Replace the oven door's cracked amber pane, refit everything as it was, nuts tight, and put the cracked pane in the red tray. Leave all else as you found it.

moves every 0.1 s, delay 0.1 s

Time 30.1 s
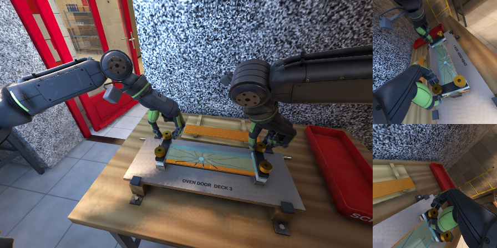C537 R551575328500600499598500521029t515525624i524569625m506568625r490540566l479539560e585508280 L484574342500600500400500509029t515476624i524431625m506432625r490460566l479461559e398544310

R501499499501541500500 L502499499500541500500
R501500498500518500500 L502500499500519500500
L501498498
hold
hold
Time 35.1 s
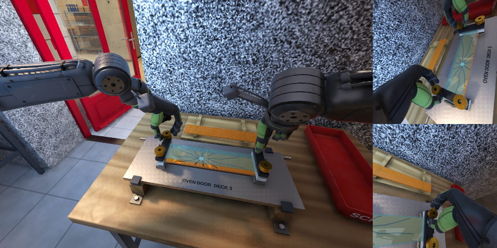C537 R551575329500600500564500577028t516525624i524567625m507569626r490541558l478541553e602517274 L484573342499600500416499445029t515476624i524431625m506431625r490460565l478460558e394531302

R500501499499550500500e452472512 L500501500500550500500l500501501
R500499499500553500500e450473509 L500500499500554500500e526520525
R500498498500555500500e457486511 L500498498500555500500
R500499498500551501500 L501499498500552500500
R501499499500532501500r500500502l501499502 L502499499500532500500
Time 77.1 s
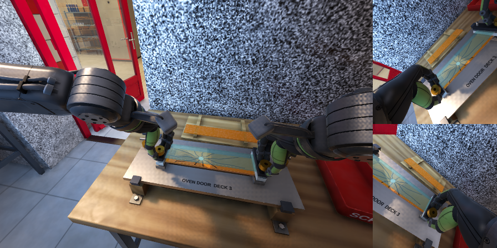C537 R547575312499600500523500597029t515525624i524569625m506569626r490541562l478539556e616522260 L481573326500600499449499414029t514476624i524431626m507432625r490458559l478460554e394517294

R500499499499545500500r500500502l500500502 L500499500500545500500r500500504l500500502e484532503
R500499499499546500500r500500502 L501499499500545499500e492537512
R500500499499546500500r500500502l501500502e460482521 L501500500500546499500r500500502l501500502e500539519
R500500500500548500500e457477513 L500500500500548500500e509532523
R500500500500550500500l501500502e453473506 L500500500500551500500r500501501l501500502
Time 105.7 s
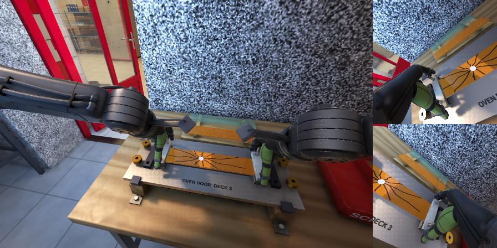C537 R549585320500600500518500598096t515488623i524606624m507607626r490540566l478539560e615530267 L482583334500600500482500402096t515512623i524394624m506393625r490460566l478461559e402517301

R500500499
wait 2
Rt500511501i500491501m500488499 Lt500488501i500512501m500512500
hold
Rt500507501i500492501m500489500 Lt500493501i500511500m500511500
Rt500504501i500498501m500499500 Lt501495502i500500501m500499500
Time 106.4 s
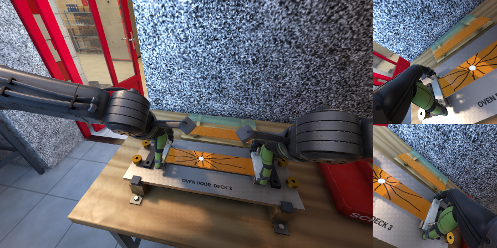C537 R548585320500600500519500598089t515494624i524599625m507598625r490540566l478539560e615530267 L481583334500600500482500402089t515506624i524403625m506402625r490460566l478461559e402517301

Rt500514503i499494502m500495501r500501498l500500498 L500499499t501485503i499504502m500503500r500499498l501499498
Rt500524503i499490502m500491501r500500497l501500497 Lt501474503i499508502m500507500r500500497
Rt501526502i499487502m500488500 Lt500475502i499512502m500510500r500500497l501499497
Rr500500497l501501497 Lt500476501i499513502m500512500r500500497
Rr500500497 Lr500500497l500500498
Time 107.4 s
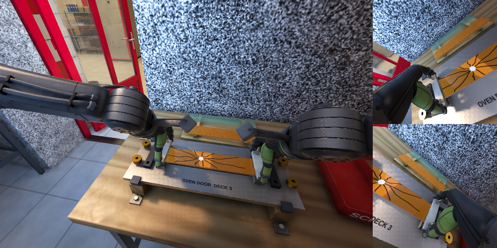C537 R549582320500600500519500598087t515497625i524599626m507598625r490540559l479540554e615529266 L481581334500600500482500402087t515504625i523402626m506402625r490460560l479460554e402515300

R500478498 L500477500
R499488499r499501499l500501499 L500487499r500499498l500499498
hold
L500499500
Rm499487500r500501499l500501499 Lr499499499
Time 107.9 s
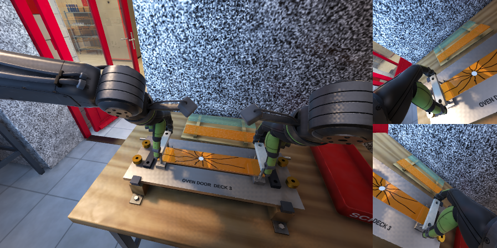C537 R548575320500600500519500598087t515497625i524599626m507598625r490541557l478541552e615526265 L482574334500600500482500402087t514504625i523402626m506402625r490459557l478458551e402513298

hold
R500498499 L500498500
R500492499 L500492500
R501486499 L499486500
R505489498 L495489500
R511495497 L489496500500501500500
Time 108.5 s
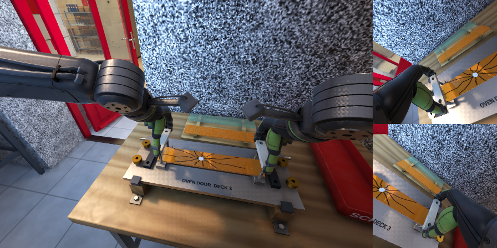C537 R549572320500600501519499598087t515497625i524599626m506598626r490542556l478542551e615525265 L481571334500600500482500402087t514504625i523402626m506402625r490458556l478458551e401513297

R519498495500499500500 L480501502
R525499494 L474506503500501500500
R519502495 L481521501e483516495
R508507498 L492535500e493514504
R502522500e503506500 L498533499e499511507
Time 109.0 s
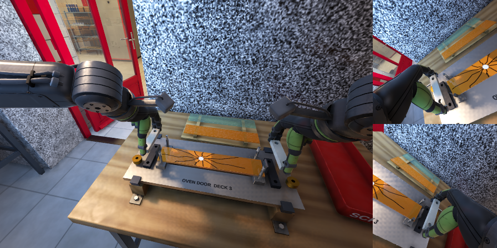C536 R558572318500600501518499598087t515497625i524599626m506598626r490542556l478542551e621531257 L472577336500600500481500402087t514504625i523402626m506402625r490458556l478458551e392521295

R501536500 L499523499e500508506
R501533499 L500511499e501504504
R500523499 Le500501501
R499511499
hold
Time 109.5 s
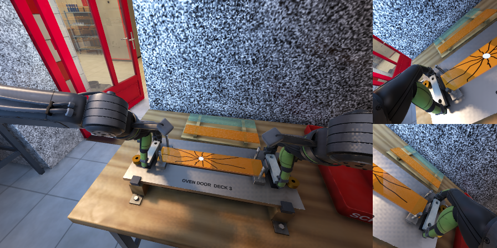C537 R559586318500600500518500598087t515497625i524599626m506598626r490542556l478542551e622535257 L471585336500600500481500402087t514504625i523402626m506402625r490458556l478458551e392523296

hold
R500500499t500517501i500490501m500491500 L500500500t501482501i500509501m500508500r500499500
Rt500506501i500497501m500497500 L500501500t500494501i500503501m500503500r500499500
Rt500499500i500501500m500501500 L500500500t500501500i500499500m500499500r500501500
R500498500t500497500i500504500m500503500 L500497499t500503500i500497500m500497500r500501500
R500489500t500496499i500505499m500505500 L500489499t500504499i500496499m500495500
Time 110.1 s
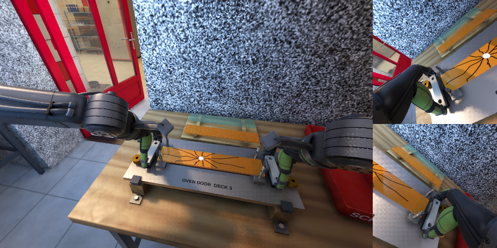C537 R559587318500600501518500598090t515495625i524600625m506599625r490542556l478542551e622536258 L471585336500600500481500402090t514505624i524401626m506401625r490457556l478458551e392523296

R499482499t500494499i500505499m500507500r500500503l501498502 L499481500t501506499i500495499m500493500r500501504l501502504
R497485499m500505500r500499504l501497503 L494477500l500501503
R493492500r500498507l500499504 L488477501m500497500r500501507l501502506
R482497503l500499503 L475485504e480509482
R470499506r500500504 L463495506r500500504l500500503e472520477
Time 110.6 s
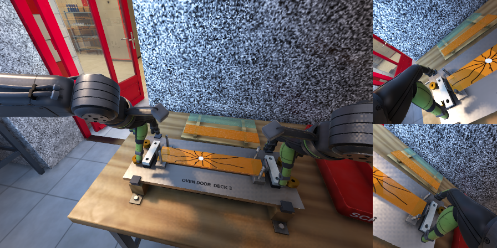C537 R556581319500600500518500598096t515488623i524605624m506606626r490541562l478539555e619532261 L468575337500600500481500402096t515512623i524395624m506393625r490460562l478460556e387523290

R457500508r500500502l500500502 L462500506r500500502l500500502
R449500509r500500502l501500502 L469500505r500500502l500500502
R446499510500501500500r500500502e454483542 L483499503r500500502
R448499509l501500502e451484537 L495499500
R454499508r500500501l500500502e456490530
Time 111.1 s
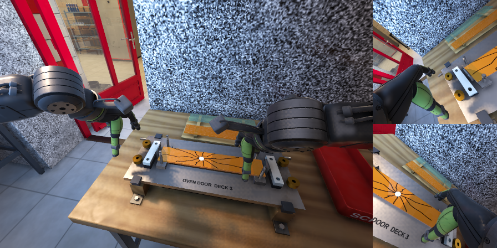C537 R532581324500600500519500598096t515488623i524605624m506606626r490540565l479539558e598523282 L453575339500600500481500402096t515513623i524395624m506393625r490460566l478461559e378533282

R462499506e463494522
R475500503
R487499501
R496499500 L501498499
hold
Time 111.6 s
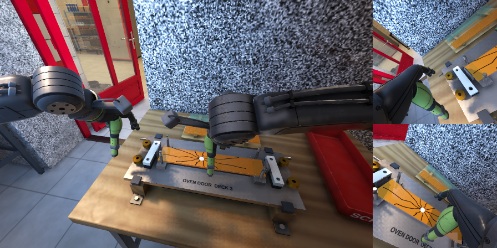C537 R517582327501600500519500598096t515488623i524605624m506606626r490540566l479539559e587522289 L453576339500600500481500402096t515513623i524395624m506393625r490460566l478461559e379533283

R501499499
hold
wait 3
L502499499
hold
hold
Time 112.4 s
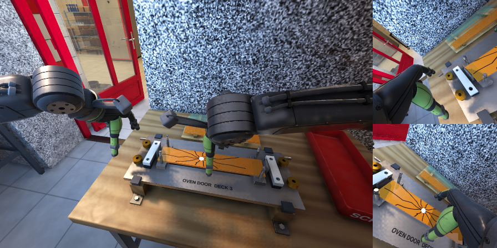C537 R516582327500600500519499598096t515488623i524605624m506606626r490540566l479539559e586522289 L453575339500600500481500402096t515513623i524395624m506393625r490460566l478461559e379532283

hold
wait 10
R501507499499501500500t500515502i500490501m500491500
R501514499i500488501m500488500
R501512500t500508501i500487500m500489500
R501507499t500503500i500497500m500496500
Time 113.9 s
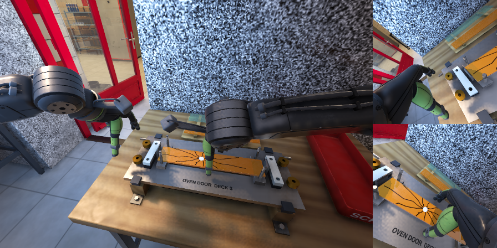C537 R516586327500600499520500598078t515501625i523593626m506595626r490540566l479539559e586524291 L453575339500600500481500402096t515513623i524395624m506393625r490460566l478461559e379532283

R501503498t500502500i500497500m500495500
Rm500499500
Rt500510500i500494500m500495499r500500498l500500499
Rt500503500i500499500m500498500r500500499l501500500
Ri500496500m500496500r500500501
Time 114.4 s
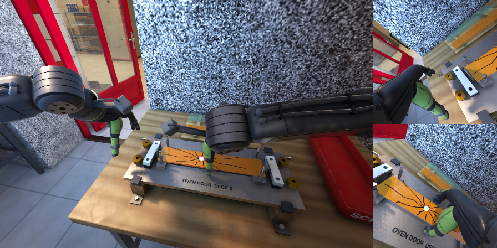C537 R516587327500600500519500598067t515507625i523588626m506590625r490540565l479539559e586525291 L453575339500600500481500402096t515513623i524395624m506393625r490460566l478461559e379532283

R501500499t500509500i500489500m500488501r500500501l500500501
Rm500488500
Rt500499500i500501500m500500499
Rt500504499i500499499m500499499r500500499l500500499
Rt501513498i500495499m500496498r500500497l501500497
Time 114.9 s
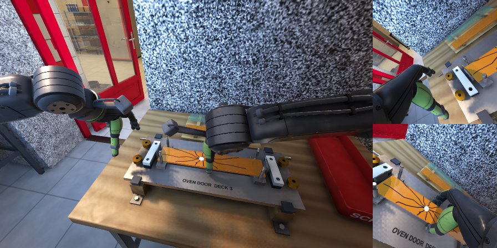C537 R516587327500600500519500598057t515511625i524582626m506583625r490540566l478539560e586525291 L453575339500600500481500402096t515513623i524395624m506393625r490460566l478461559e379532283

Rt501521497i499489499m500489498
R501497499i499490499r500500497l501501497
R501495499t501519497i499487499m500489499r500500497l501501497
R501492499t501520497
R500490499r500500497l500500498
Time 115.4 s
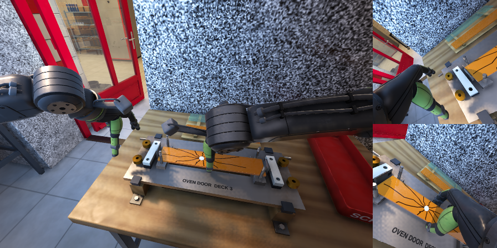C537 R516586327500600499519501598051t515514624i524580625m506580625r490540561l479540555e586524291 L453575339500600500481500402096t515513623i524395624m506393625r490460566l478461559e379532283

R500492499r500500497l500500498
hold
Ri499489499r500501497l500501498
R501498499
hold
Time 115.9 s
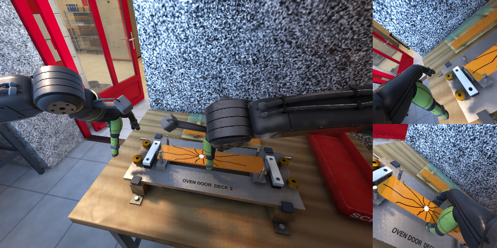C537 R516584327500600499519500598051t515514624i524579626m506580625r490541557l479541552e586524290 L453575339500600500481500402096t515513623i524395624m506393625r490460566l478461559e379532283

hold
R501488499r499501499l500501499
R501478499
R501468499e500484491
R501465498e500483490
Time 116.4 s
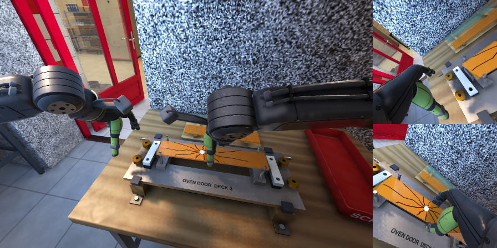C537 R516578327500600499520500598051t515514624i524579626m506580625r490542556l478542551e586522289 L453575339500600500481500402096t515513623i524395624m506393625r490460566l478461559e379532283

R501476498r500501499e501490493
R505491499500499500500
R515498501501495500500
R526498502501491501500
R539498502500486501500
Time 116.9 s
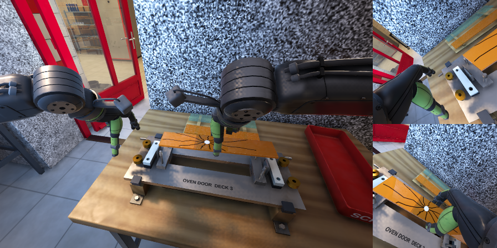C537 R521571327500600500514500599051t515514624i524579626m506580625r490543556l478542551e590518285 L453575339500600500481500402096t515513623i524395624m506393625r490460566l478461559e379532283

R550498503500483500500
R555498504501481500500e550524462
R555499504501481500500e545525459
R555498504500481500500e537527461
R555498504500480499500e530526463
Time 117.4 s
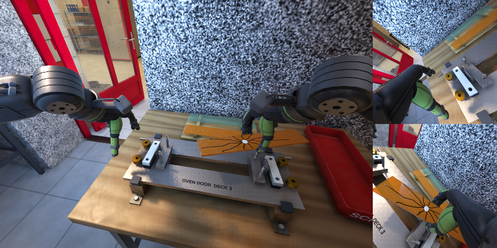C537 R550571330499600500478500598051t515514624i524579626m506580625r490543556l478542551e619534264 L453575339500600500481500402096t515513623i524395624m506393625r490460566l478461559e378533283

R555498504501480499500e523523466
R554498504501480500500e516518472
R554498504500480500500
R554498504500480499500
R554499504501480499500
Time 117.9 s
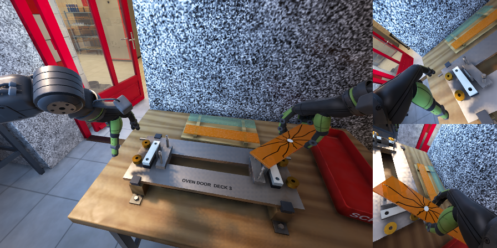C537 R577571332499600499447500585051t515514624i524579626m506580625r490543556l478542551e627543251 L453575339500600500481500402096t515513623i524395624m506393625r490460566l478461559e378533283

R554499504501480499500
R554499504500480499500
R553500504500480499500e495499514
R553506504501481499500t502521496e494498518
R552514504501481499500e491501524
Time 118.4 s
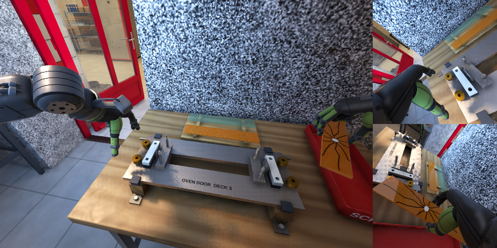C537 R607571334499600500420499559051t515514624i524579626m506580625r490543556l478542551e627546252 L453575339500600500481500402096t515513623i524395624m506393625r490460566l478461559e378532283

R548528503500483499500e489506527
R540539503500485499500e487510526
R526538502500490499500
R513530500500495499500
R505516499 L499499498
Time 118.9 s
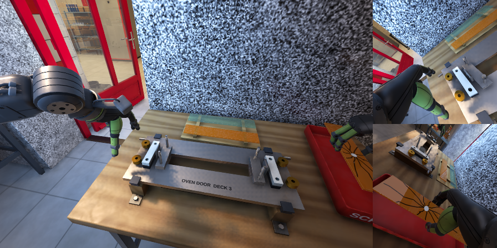C537 R628589336498600499407499537051t515514624i524580626m506580625r490543556l478542551e621550265 L453575339500600500481500402096t515513623i524395624m506393625r490460566l478461559e378532282

R501504499
hold
R499498499500500499500
hold
R499498500
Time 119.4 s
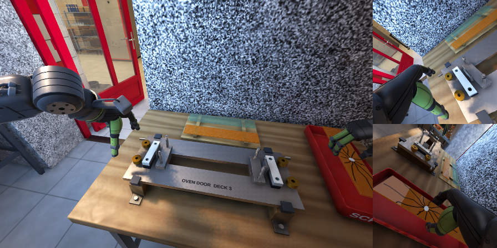C537 R629592336499600499407500536051t515514624i524580626m506580625r490543556l478542551e621552266 L453575339500600500481500402096t515513623i524395624m506393625r490460566l478461559e378532283

R498503500501499499500
R496509500
R497515499
R499518499500499500500
R499517499
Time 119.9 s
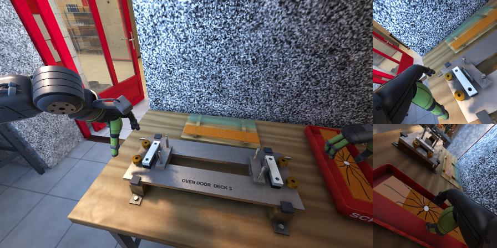C537 R628599336500600500406500534051t515514624i524580626m506580625r490543556l478542551e622555265 L453575339500600500481500402096t515513623i524395624m506393625r490460566l478461559e378532283

R499514500
R499508500
R499504499
R499501499
hold
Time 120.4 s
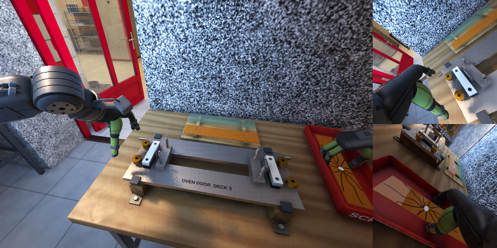C537 R628604336500600500406500534051t515514624i524580626m506580625r490543556l478542551e622558265 L453575339500600500481500402096t515513623i524395624m506393625r490460566l478461559e378533283

hold
R499501499t501515498i499491499m500492498
Rt500505500i500497500m500497500
Rt500499500i500501500m500501500
R500499499t500497500i500504500m500503500
R500491499t500496500i500506500m500506500
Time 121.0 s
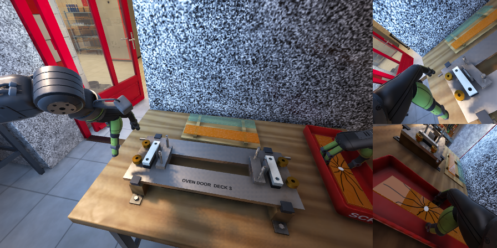C537 R628604336500600500406500534053t515512624i524580626m506580626r490543556l478542551e622558265 L453575339500600500481500402096t515513623i524395624m506393625r490460566l478461559e378532283

R500481499t500493500i500509500m500509500r500500503l500498504
R499475499t500495500i500505500m500505500r500499503l500499503
R499475499i500502500r500498507l501498506
R497484500500501500500r500499504l500499503
R493494502500503500500r500500504l500500503e502494497
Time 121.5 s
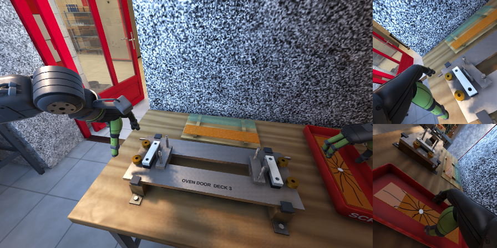C537 R628595336500600500406500534067t515506624i524588626m506588626r490541559l478540554e621554265 L453575339500600500481500402096t515513623i524395624m506393625r490460566l478461559e378532283

R484498506500508500500r500500503l500500502
R472498510500512500500r500500502
R460499514500517500500r500500502
R452498518501521500500r500500502l501500501
R449498519501522500500
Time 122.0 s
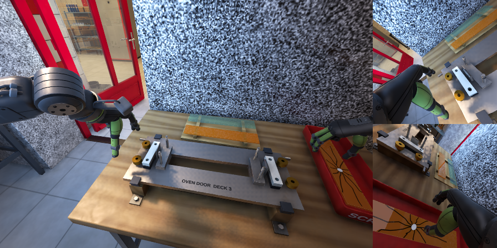C537 R616594341501600500414501551067t515506624i524588626m506588626r490541564l478539558e624554261 L453576339500600500481500402096t515513623i524395624m506393625r490460566l478461559e378533283

R449499519500522501500r500499501e499494501
R449498519500523501500l500500501e496490507
R448498519501523501500e493490513
R448498519501522501500
R449498519500522500500
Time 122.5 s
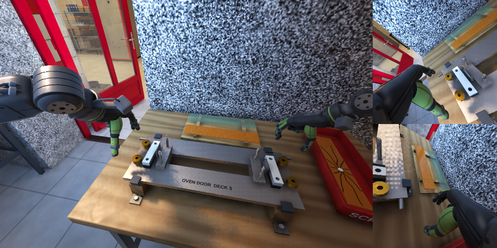C537 R588594352501600500442501582067t515506624i524588626m506588626r490540566l479539559e623550262 L453575339500600500481500402096t515513623i524395624m506393625r490460566l478461559e378532283

R449499519500523500500
R448499519500523501500
R449499519500523501500e469484534
R449498518500523500500
R449498518501523500500
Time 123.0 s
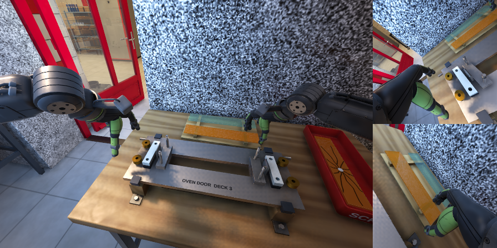C537 R561594363501600499481501598067t515506624i524588626m506588626r490540566l478539560e610543279 L453575339500600500481500402096t515513623i524395624m506393625r490460566l478461559e378532283

R451499518501522501500
R458500515500519501500e455493528
R468500511500515501500
R481500507500509500500
R492501502500504500500
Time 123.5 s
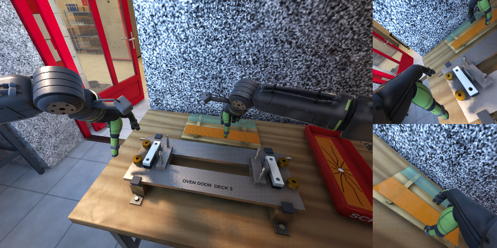C537 R536594373501600500519500598067t515506624i524588626m506588626r490540566l478539560e586539296 L453576339500600500481500402096t515513623i524395624m506393625r490460566l478461559e379532282

R499501500
R501500499
hold
hold
R501501497501500501500t500497500i500502500m500502500
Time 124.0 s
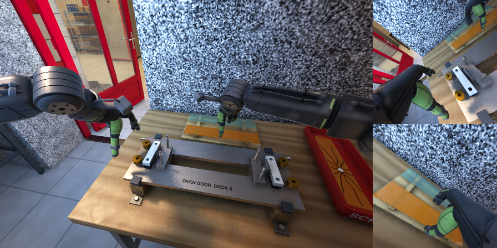C537 R535595374501600499521500598067t515506624i524588626m506588626r490540566l478539560e584539297 L453576339500600500481500402096t515513623i524395624m506393625r490460566l478461559e378532283

R502504495
R503508496t500498500m500502500
R502510499
R501509499
R501506499
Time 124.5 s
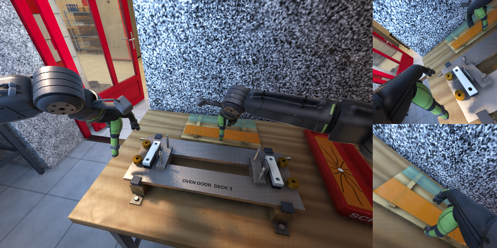C537 R535599373500600500521500598071t515503624i524590626m506590625r490540566l478539560e586541297 L453576339500600500481500402096t515513623i524395624m506393625r490460566l478461559e378532283

R501503499
hold
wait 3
Rt500506500i500496500m500494500
R500500499t500512500i500490500m500488500
Rt500512500i500490500m500488500
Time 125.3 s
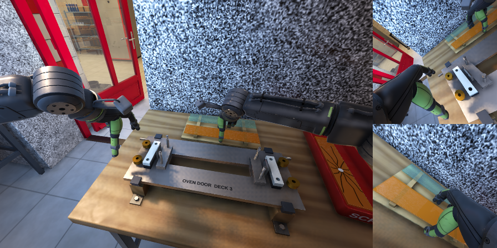C537 R535600373500600500521500598070t515504624i524589626m506589626r490540566l478539560e586542297 L453576339500600500481500402096t515513623i524395624m506393625r490460566l478461559e378532282

Rt500504500i500492500m500495500
Rt500498500m500500499
Rt500506500m500496499r500500499l501500499
R501497498t501515498i499495499m500492498r500500497l500500497
R501494498t501522497i499492499m500490498l501500497
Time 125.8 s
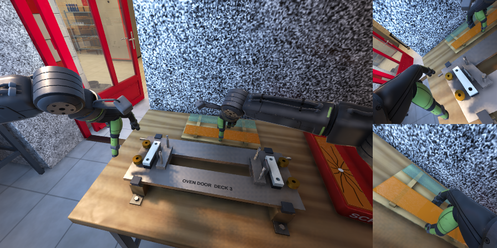C537 R535600373500600500521500598054t515511625i524580626m506580625r490540566l479539560e586542297 L453576339500600500481500402096t515513623i524395624m506393625r490460566l478461559e378532282

R501491499r500500497
R501490499t501521497i499489499m499488498r500500497l501501498
R501493499l500500498
R501495499r500500497l500500498
Rr500500497l500500498
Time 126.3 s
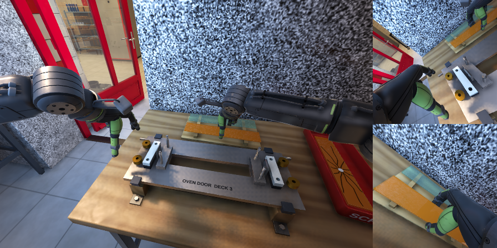C537 R535598373500600500521500598051t516513625i523579626m506579625r490540561l479540555e586541296 L453576339500600500481500402096t515513623i524395624m506393625r490460566l478461559e378532282

hold
R500497498r500501497l500501498
R499489496
R498478493e499487497
R494465483t500522496m500489497r500501499l500501498e501478493
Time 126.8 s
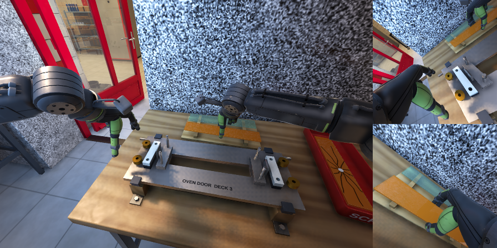C537 R535595372500600500521500598051t516513625i523579626m506579626r490541557l478541552e586538295 L453576339500600500481500402096t515513623i524395624m506393625r490460566l478461559e378533282

R490457470e504474490
R485453459e505472487
R482455452t501521496r499502499e503472486
R480469448499499500500e502477488
R481485448e501483491
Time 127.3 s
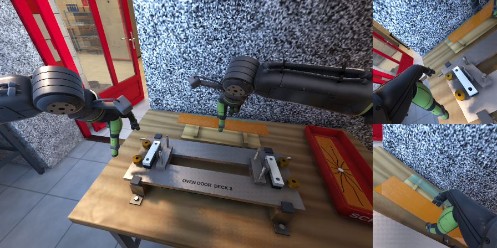C537 R528574356500600501522499598051t515513625i523579626m506579625r490542556l478542551e588526290 L453575339500600500481500402096t515513623i524395624m506393625r490460566l478461559e378532282

R482495450e498486493
R482499452499499500500
R485499460
R490499471
R495499484
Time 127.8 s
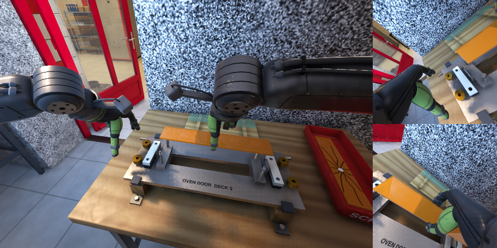C537 R518571331500600501520499598051t515513624i523579626m506579625r490543556l478542551e587519287 L453575339500600500481500402096t515513623i524395624m506393625r490460566l478461559e379532283

R498499494
hold
hold
hold
R500502498508499498500
